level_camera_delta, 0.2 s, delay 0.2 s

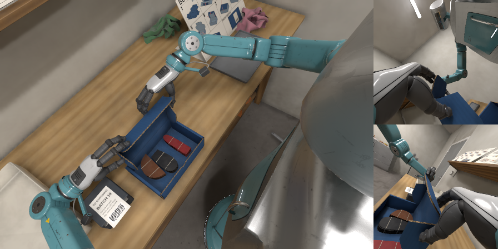R -139 571 390, -20 91 -35, -80 -36 -47, 79, tips 16 -1 124, 20 93 125, 4 93 126. L -225 549 231, 63 42 66, -38 90 -21, 79, tips 16 0 124, 21 -93 126, 4 -93 125. Base. Camera 1628, -7 87 49, 100 8 0

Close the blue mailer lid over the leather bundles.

R500500499500500500497t499503501i501500501m500500500 L501501501500500500499t498498501i500500500m500500500 B500500500
